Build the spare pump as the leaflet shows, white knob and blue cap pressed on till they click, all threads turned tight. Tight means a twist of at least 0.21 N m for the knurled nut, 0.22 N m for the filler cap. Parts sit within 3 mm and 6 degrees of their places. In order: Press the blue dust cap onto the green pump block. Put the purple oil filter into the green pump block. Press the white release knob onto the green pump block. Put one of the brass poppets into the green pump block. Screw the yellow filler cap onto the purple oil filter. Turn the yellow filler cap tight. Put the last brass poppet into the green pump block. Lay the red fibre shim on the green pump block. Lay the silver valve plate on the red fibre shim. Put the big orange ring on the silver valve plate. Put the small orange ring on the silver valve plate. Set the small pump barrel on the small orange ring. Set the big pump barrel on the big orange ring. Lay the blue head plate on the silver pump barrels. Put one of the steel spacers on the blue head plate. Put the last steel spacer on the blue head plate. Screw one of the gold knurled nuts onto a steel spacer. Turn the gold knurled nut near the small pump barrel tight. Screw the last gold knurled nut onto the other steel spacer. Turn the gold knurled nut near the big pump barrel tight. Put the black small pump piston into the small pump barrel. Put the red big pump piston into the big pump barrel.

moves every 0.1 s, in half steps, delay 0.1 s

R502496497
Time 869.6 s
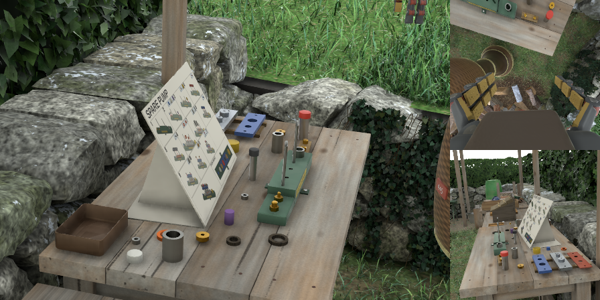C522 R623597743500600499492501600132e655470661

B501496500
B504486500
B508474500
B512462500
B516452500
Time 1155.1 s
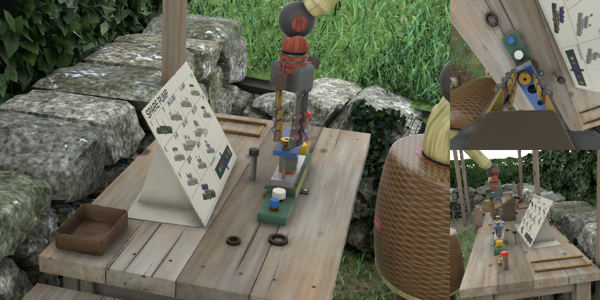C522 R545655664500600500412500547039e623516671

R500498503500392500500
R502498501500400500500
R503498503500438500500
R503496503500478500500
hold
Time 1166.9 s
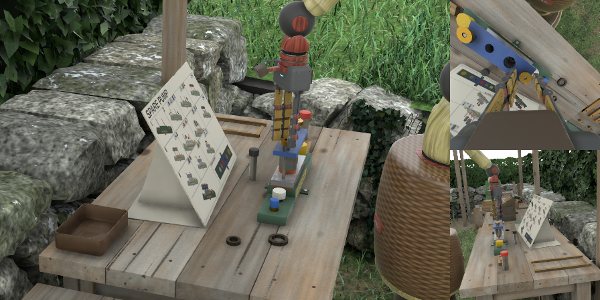C522 R545655664500600500542500409039e623516671

R503498503500492500500
R503498503500454500500
R503498503500414500500
R502498501500396500500
R502496501500392500500
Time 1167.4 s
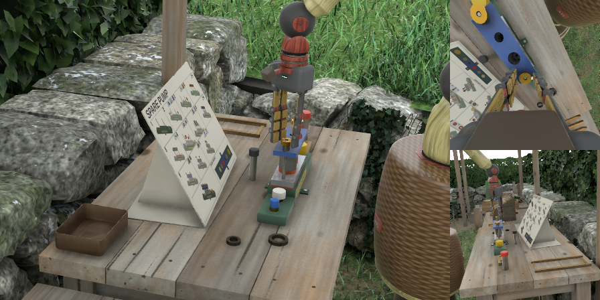C522 R545655664500600500582500443039e623516671

R502496501501392498500
R503496503501392498500
R503498503500392500500
R502498504500392500500
R502498501500392500500
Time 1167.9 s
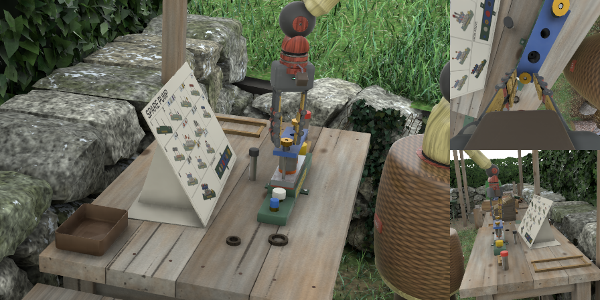C522 R545655664500600500592500540039e623516671

R502496501500392500500
R502496501501392498500
R503498503501392498500
R502498501500392500500
R500498503500392500500
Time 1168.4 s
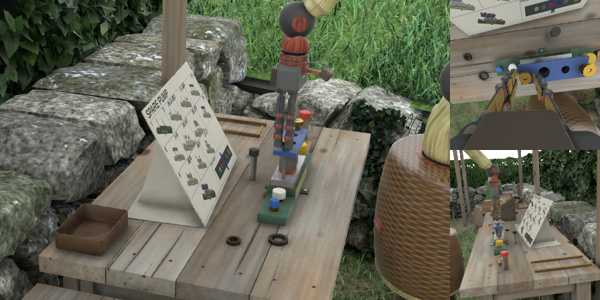C522 R545655664500600500515500599039e623516671

R502496504500392500500
R503496503500392500500
R502496501500392500500
R502498501500392500500
R502498501500392500500
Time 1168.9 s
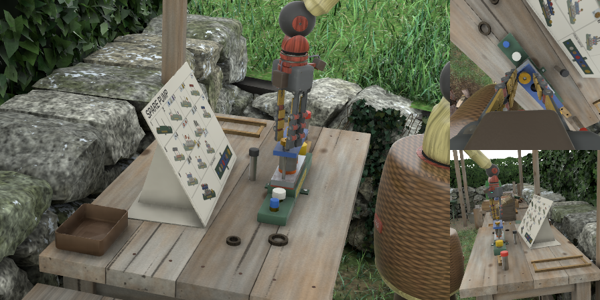C522 R545655664500600500424500565039e623516671

R502498501500392500500
R502496501502392501500
R503496503502398501500
R503498503500436500500
hold
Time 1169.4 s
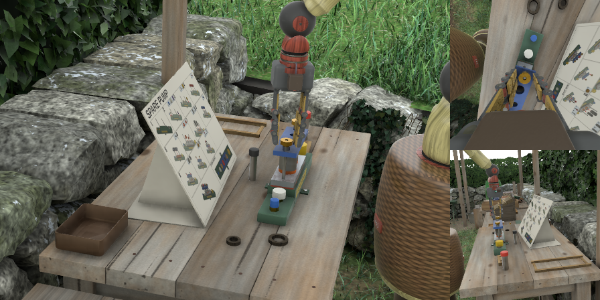C522 R545655664500600500402500482039e623516671

R502498501500498500500
R502496501500500500481
hold
hold
hold
hold
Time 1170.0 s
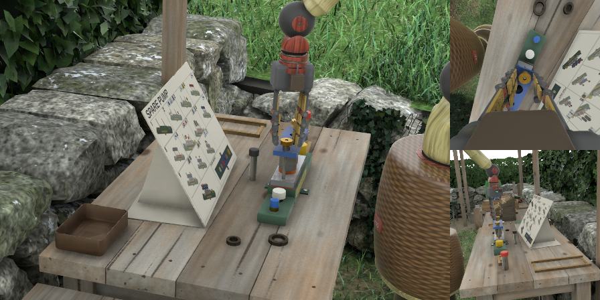C522 R545655664500600500402500481038e623516671

hold
hold
hold
hold
hold
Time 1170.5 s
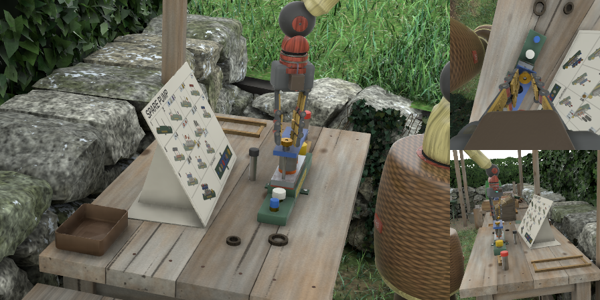C522 R545655664500600500402500481028e623516671

R502498501500508500500
R502498501500546500500
R502498501500586500500
R500498503500604500500
R500498503499608502500
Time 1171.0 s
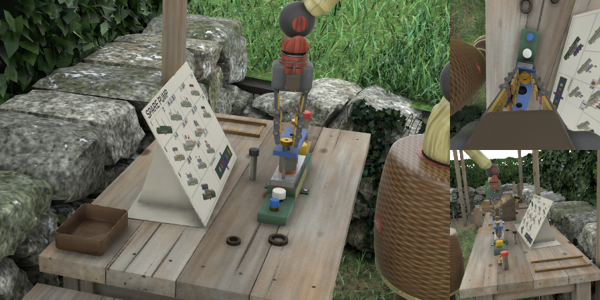C522 R545655664500600500403500524028e623516671

R500498503499608502500
R500496503499608502500
R502496501500608500500
R500496503499608502500
R500496503499608502500
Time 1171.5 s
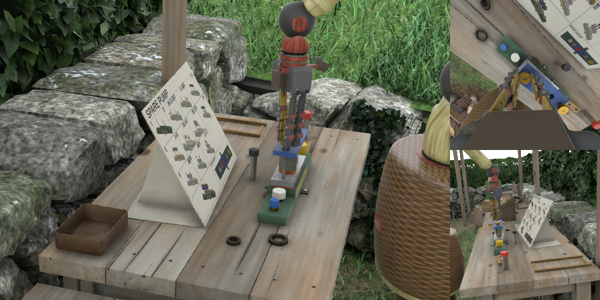C522 R545655664501600500469500595028e623516671

R500496503499608502500
R500496503499608502500
R500496503499608502500
R500496503499608502500
R500496503499610502500
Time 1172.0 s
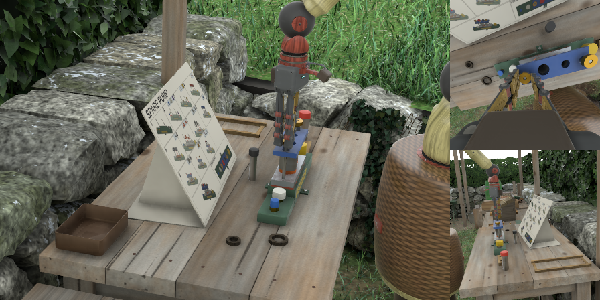C522 R545655664501600500564500577028e622516671

R500496503500610503500
R500496503500608503500
R500496503499608502500
R500496503499608502500
R500496503500608503500
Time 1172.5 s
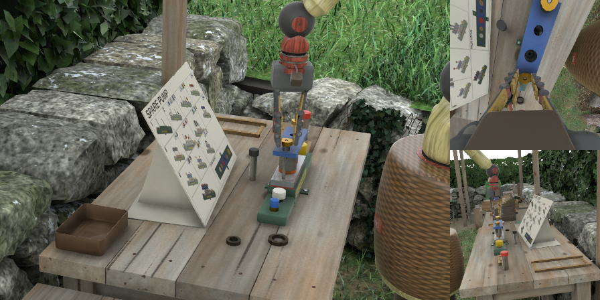C522 R545655664501600500599499486028e622516671

R500496503500608503500
R500496503500608503500
R500496503502602501500
R500496503502564501500
R500496503502524501500
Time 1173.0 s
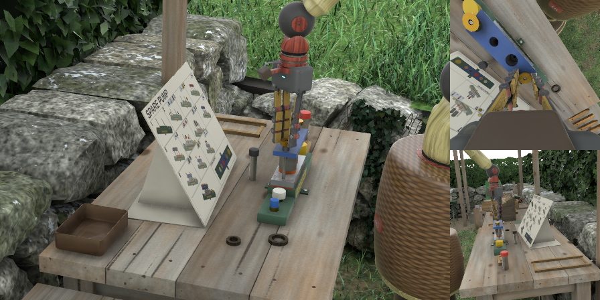C522 R545655664501600500546499411028e622516671

hold
hold
R500496503500498503511
hold
hold
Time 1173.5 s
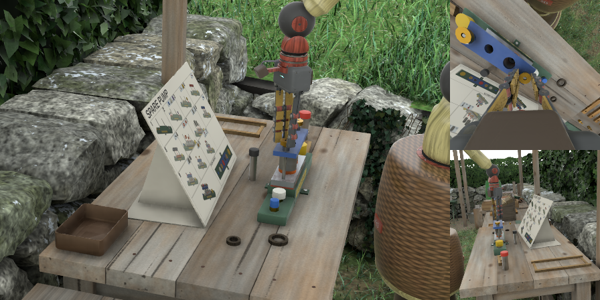C522 R545655664500600499542499409028e623516671

hold
hold
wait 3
R503496503500500500500
hold
R504498501500492500500
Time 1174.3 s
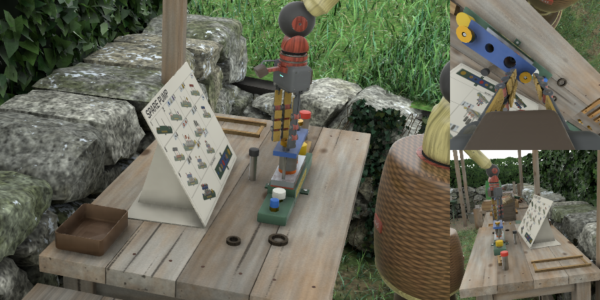C522 R545655664500600500542500409039e623516671

R502498501500454500500
R502498501500414500500
R502496501500396500500
R503496503500392500500
R503496503500392500500
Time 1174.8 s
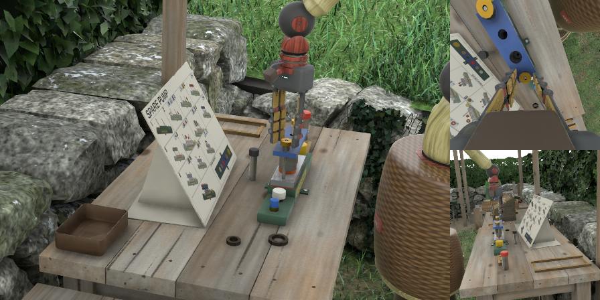C522 R545655664500600500588500452039e623516671

R503498503500392500500
R502498501500392500500
R502498501500392500500
R502496501500392500500
R502496504502392501500
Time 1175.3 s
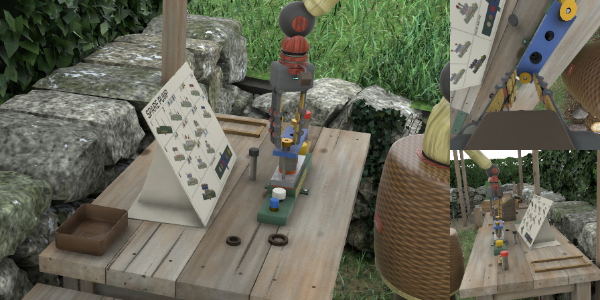C522 R545655664500600499587500549039e623516671

R502496504502392501500
R502498501501392498500
R502498501501392498500
R502498501500392500500
R503498503500392500500
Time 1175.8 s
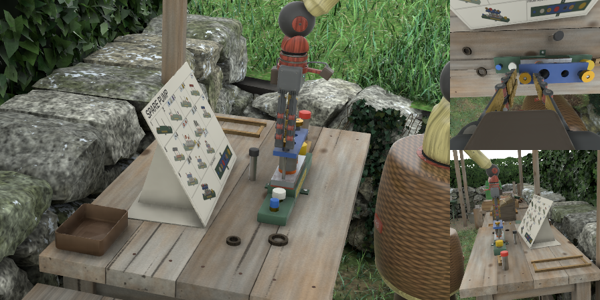C522 R545655664500600500504500600039e623516671

R503496503500392500500
R502496501500392500500
R500496503500392500500
R500498503500392500500
R502498501500392500500
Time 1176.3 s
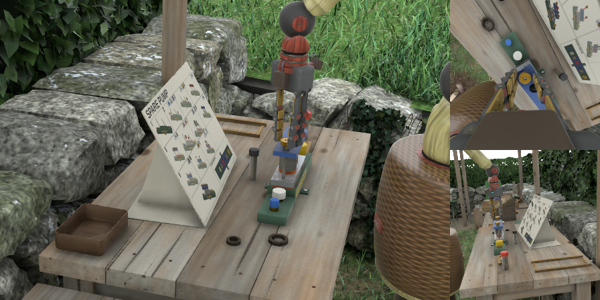C522 R545655664500600500417500556039e623516671

R503498503500392500500
R503496503500398500500
R502496501502436501500
hold
R503498503500498500500
